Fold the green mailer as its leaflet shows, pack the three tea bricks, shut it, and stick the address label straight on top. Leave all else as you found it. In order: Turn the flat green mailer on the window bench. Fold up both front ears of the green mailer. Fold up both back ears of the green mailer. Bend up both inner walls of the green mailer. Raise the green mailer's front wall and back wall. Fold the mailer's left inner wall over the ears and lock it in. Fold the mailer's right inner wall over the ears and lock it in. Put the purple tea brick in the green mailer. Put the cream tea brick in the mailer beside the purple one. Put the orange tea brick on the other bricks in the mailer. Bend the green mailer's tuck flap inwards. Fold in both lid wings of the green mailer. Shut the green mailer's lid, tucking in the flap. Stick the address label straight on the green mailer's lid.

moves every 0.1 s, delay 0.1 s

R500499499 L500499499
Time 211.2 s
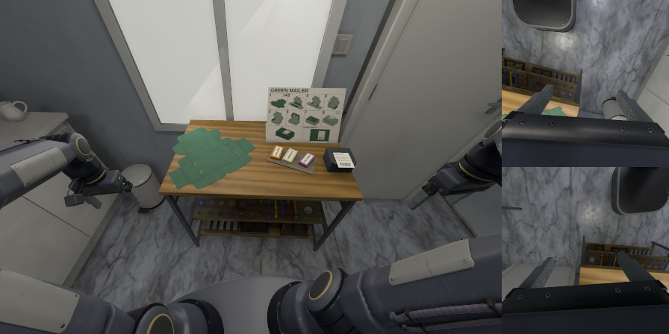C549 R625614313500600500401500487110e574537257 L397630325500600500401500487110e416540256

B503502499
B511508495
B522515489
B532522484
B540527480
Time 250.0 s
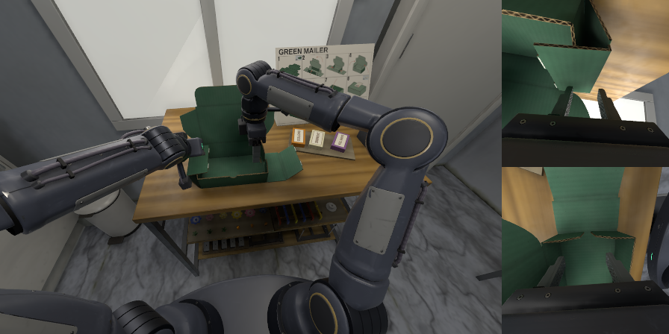C549 R505605357500600500514499401077e563550305 L454605359495569572401508486042e425536251

R520504499500502500500
R514512499
R507514499500501500500
R502513499500501500486
R500511499
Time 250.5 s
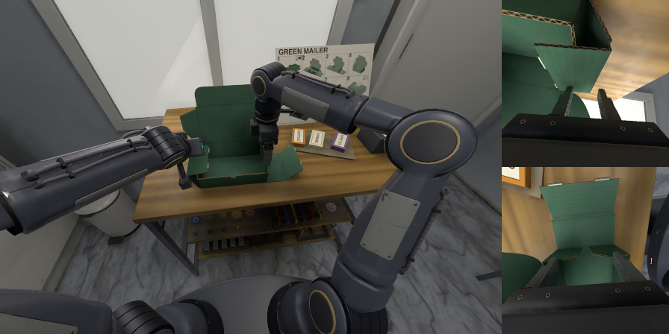C549 R513607357500600500511500401094e568549301 L454605359495569572401508486042e425536251

R500515499
R500516499
hold
hold
hold
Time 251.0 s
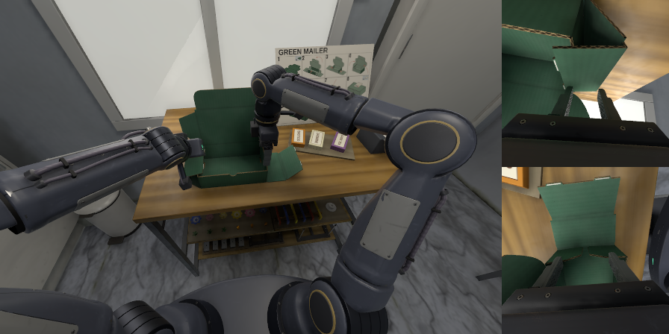C549 R513608357500600500511500401080e568549302 L454605359495570572401507486042e425536252

hold
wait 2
L496498499
R500513499500500500496 L493496499500500500520
L495497499
hold
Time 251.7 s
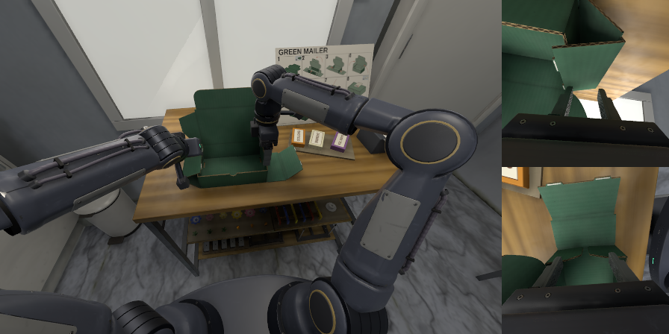C549 R513608357500600501511501401080e568549302 L452604359494570572401507485042e424537251

L500500500
hold
hold
L500500500500500499500
L501503500499501493500
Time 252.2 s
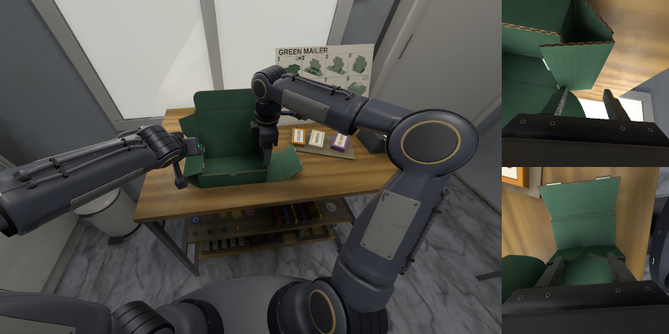C549 R513608357500600501511501401075e568549302 L451604359494570572401507485062e424537250

L501505500497503486500
L501505500496503483500
L501505500497503483500
L502505500497503483500
L501505500497504483500
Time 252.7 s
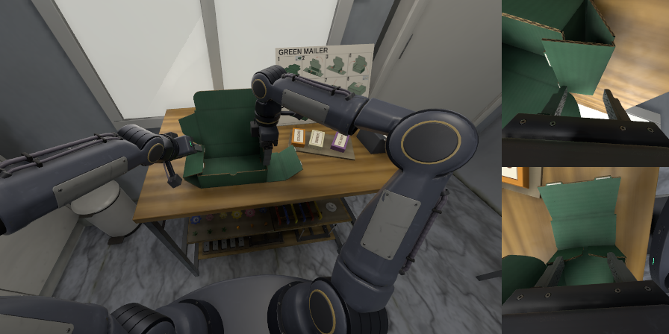C549 R513608357500600501511501401075e568549302 L452606359514572568405529489062e422537249

L502505500497504483500
L502505500497503483500
L502504500497503483500
L501503500497503484500
L501501501498502490500
